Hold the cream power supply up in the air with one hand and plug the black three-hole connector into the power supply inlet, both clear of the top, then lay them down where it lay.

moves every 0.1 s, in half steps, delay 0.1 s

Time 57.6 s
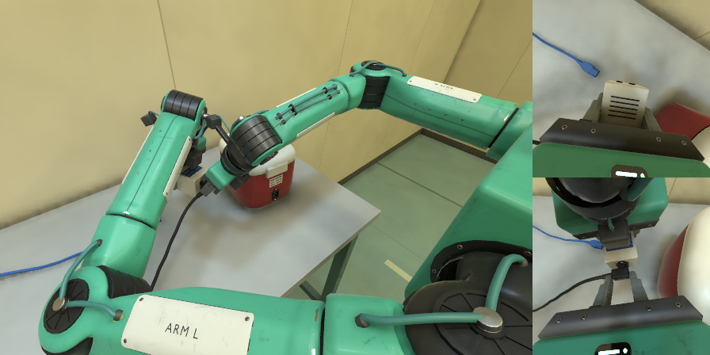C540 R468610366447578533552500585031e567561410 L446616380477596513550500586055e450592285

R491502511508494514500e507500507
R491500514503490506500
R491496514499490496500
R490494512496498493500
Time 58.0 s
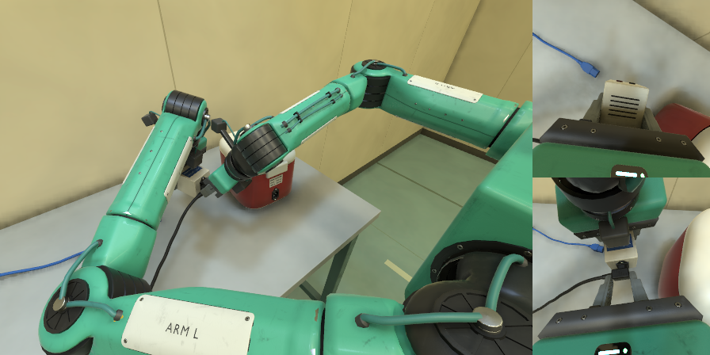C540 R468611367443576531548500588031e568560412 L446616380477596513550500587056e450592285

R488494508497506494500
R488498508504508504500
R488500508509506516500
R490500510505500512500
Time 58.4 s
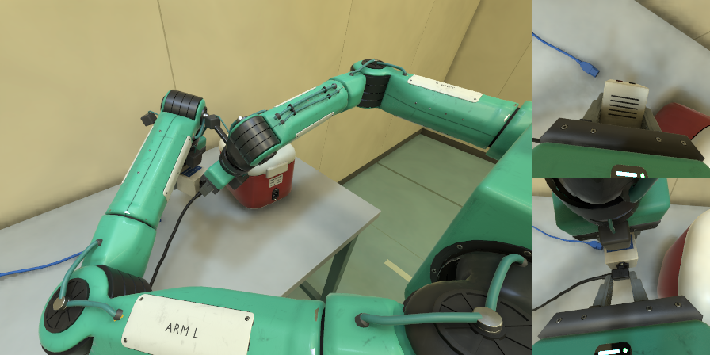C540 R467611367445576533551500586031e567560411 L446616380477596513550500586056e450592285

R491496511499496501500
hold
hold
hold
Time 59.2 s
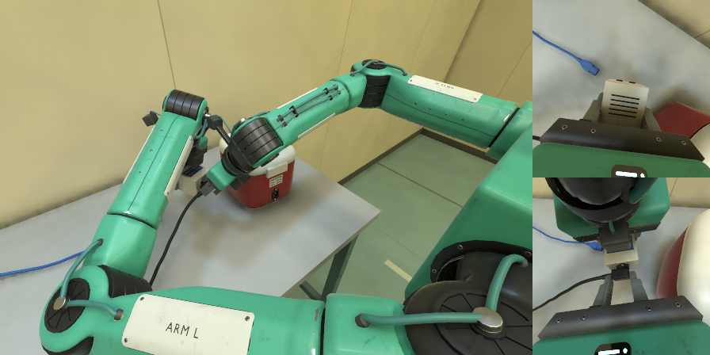C540 R468610367446579531550500587031e567560411 L448616379478597512550500586056e450592286

R512498495497500497500
R512498495
hold
R509498495
hold
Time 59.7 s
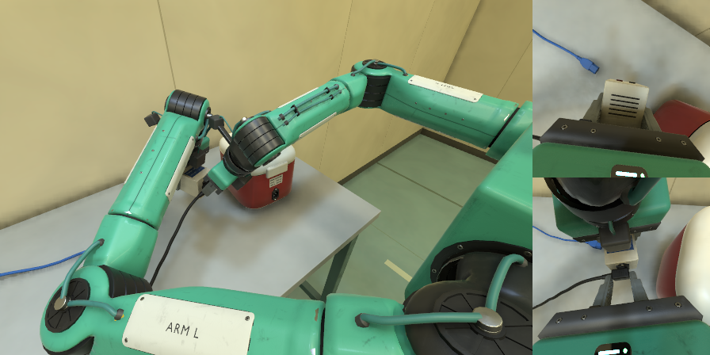C540 R469610367447579530550500587031e568560412 L449616379478597512551501586056e450592286

hold
R503498497
R500498500499500496523
hold
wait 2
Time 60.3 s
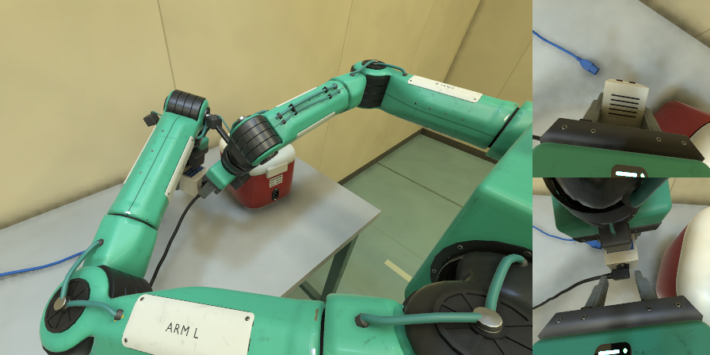C540 R468610367448580530550500587054e567560411 L448616379478597513550500586056e450592285

R504494499e499496499
R513486493e501490501
R526474487e510482507
R543458485
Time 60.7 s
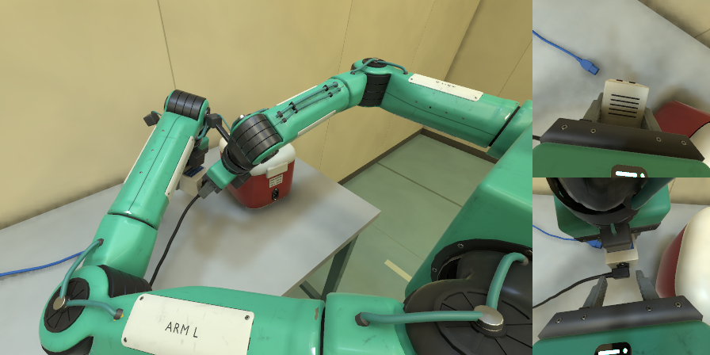C540 R470608366448580530550500587054e568557412 L448616379478597513550500586056e450592285

R559448484
R575442501497498500500
R588444522494498497500 L506496497
R595450540493498495500e576478558 L502494490500508500500
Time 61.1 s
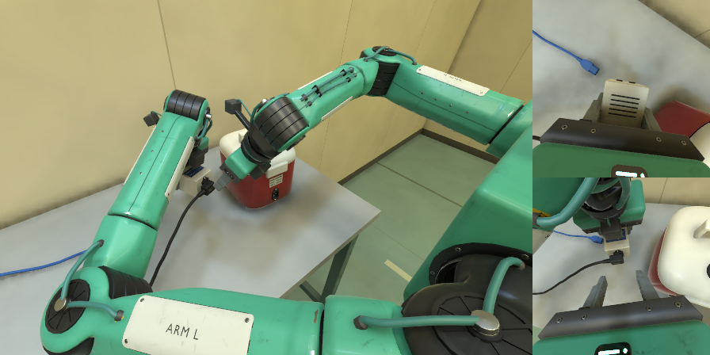C540 R483597365448581528549501587054e577552419 L448616379478597513550500586056e450592286

R593460550493496495500e584486558 L501494477500518500500
R583466548493496495500e586494554 L516496461499528499500
R575470545493498495500e578498543 L536504453499536499500
R562474538495498494500e571494535 L554524455499542499500
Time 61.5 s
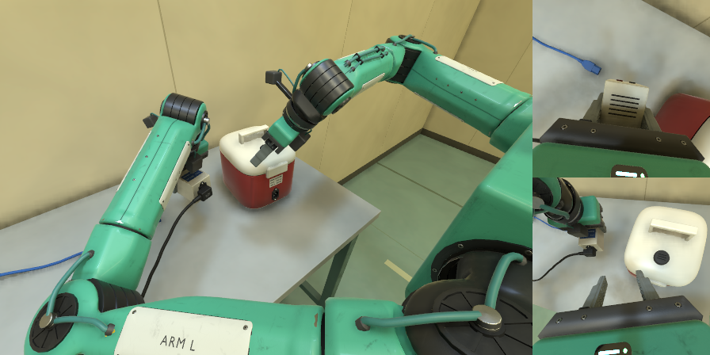C540 R504588376450584522547505588054e596549430 L451617372481597517567500575056e448592276

R553478530496498496500e556498525 L567548460499542499500
R536484521 L558564474499530499500
R524490514499500499500 L539568489499516499500
R512496508 L524562497499508499500
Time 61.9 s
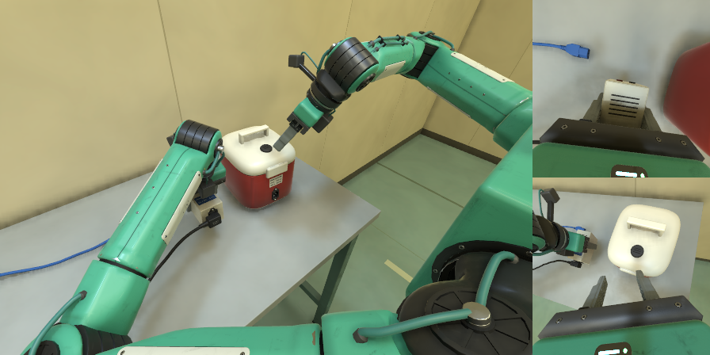C540 R512584380451585520546506589054e605548434 L462628366485597520581500558056e449598268

L516550499
L511536500
L508524500
L506514500
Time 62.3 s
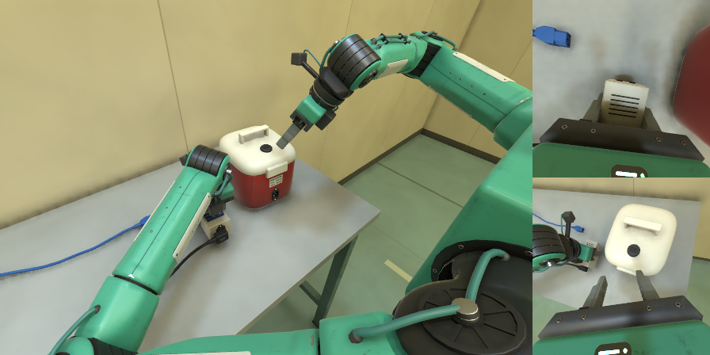C540 R513584381452585520546506589054e606548434 L464639366486597520583500556056e451602267

L503508500
hold
hold
hold
hold
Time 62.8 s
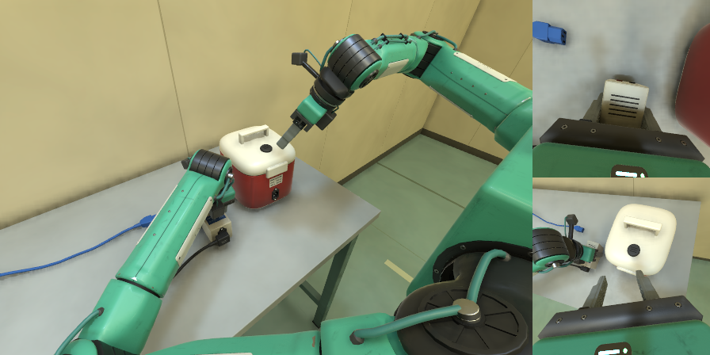C540 R513584381452585520546506588054e606548434 L465640366486597521583500556056e451603267

hold
hold
R500498500
hold
hold
R503498500
L501496499
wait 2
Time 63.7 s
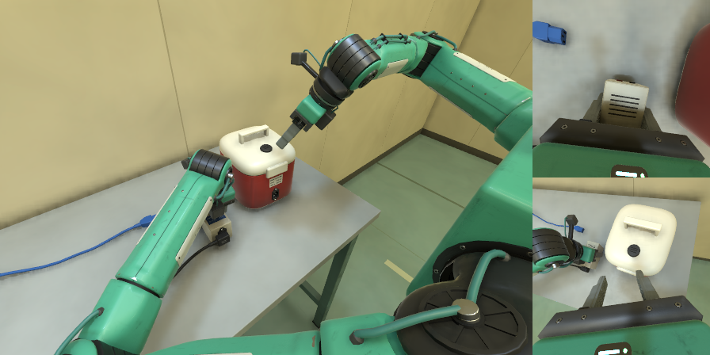C540 R513584381452585520546506588054e606548434 L465640366486597521583500556056e451603267

L503496500
L503498500500500500532
hold
hold
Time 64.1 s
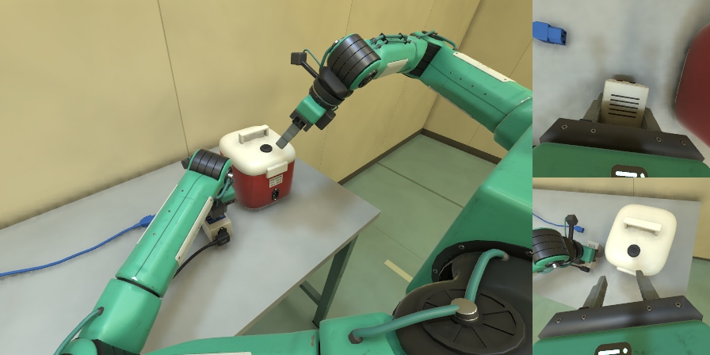C540 R513584381452585520546506588054e606548434 L465640366486597521583500556072e451603267

hold
hold
L503492497
L504482496
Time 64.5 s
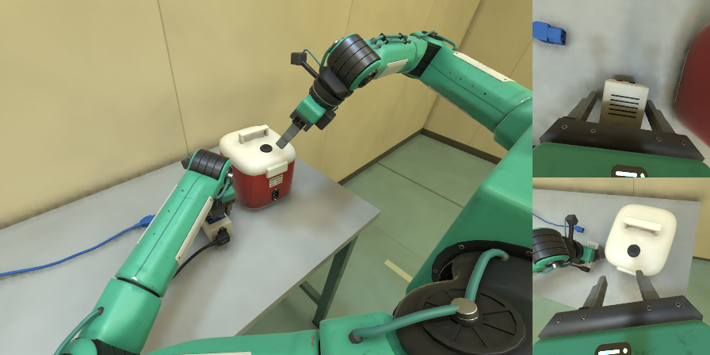C540 R513584381452585520546506588054e606548434 L465639366486597521583500556088e451602267

L506462495
L507442493
L509426489
L513414485
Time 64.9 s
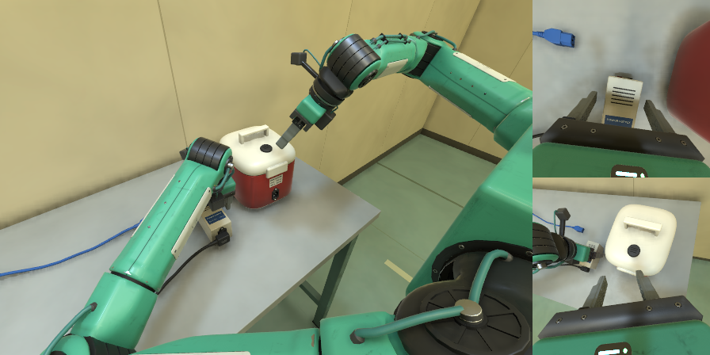C540 R513584381452585520546506588054e606548434 L466626364486597521583500556088e449598267

L518418478
L522426474499500501500e489462502
L521440475e486452497
L518452478e489460494
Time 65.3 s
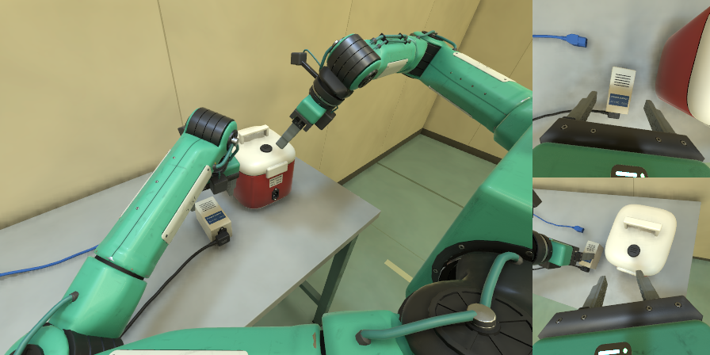C540 R513584381452585520546506588054e606548434 L470612360485597521583500556088e446589267

L515466484e493474495
L510478488e495478494
L507488493
L503494497
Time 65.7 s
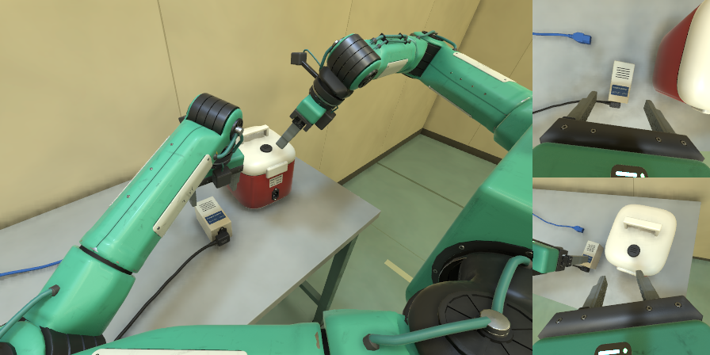C540 R513584381452585520546506588054e606548434 L472607357486597520583500556088e445584266

hold
hold
hold
hold
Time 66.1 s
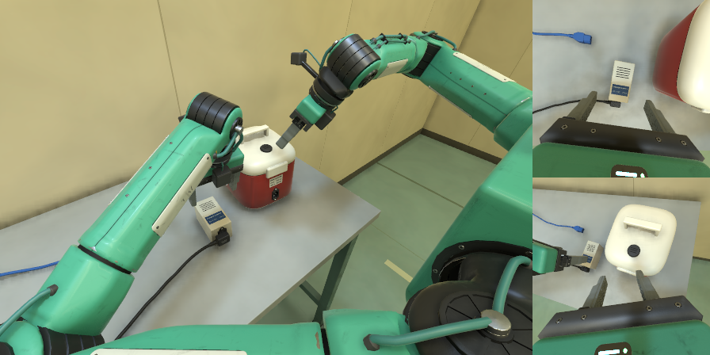C540 R513584381452585520546506588054e606548434 L472607357486597520583500556088e445584266

hold
hold
hold
hold
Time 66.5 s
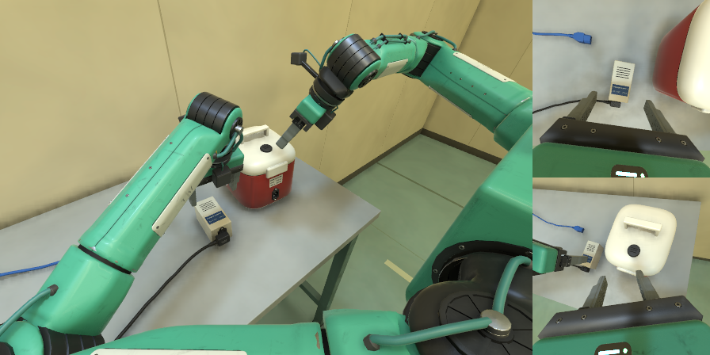C540 R513584381452585520546506588054e606548434 L472607357486597520583500556088e445584266

hold
hold
hold
hold
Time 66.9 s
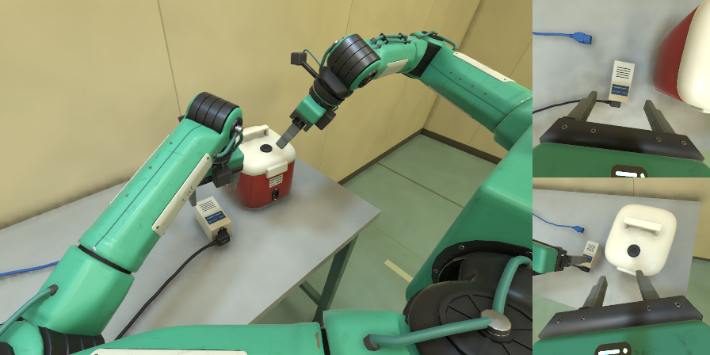C540 R513584381452585520546506588054e606548434 L472607357486597520583500556088e445584266

done
